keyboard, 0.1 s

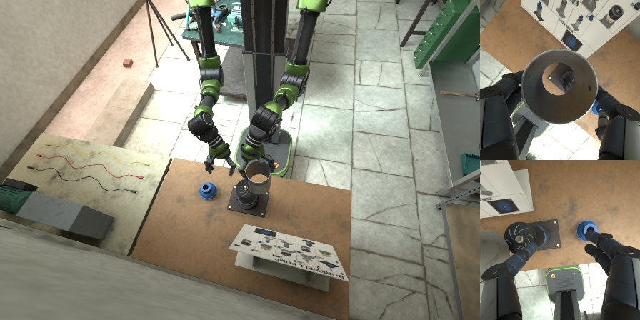R -174 861 419, -11 93 -35, -96 0 29, 73, tips 0 -45 145, 12 46 146, -12 46 147. L -12 812 381, 14 93 -34, -93 1 -36, 90, tips 0 54 145, 12 -53 146, -12 -54 147. Base. Camera 1961, -9 87 48, 99 10 0

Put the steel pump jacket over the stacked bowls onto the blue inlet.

R> a12 f18 w3 e3 x2 L> a14 f1 s2 q1 x15
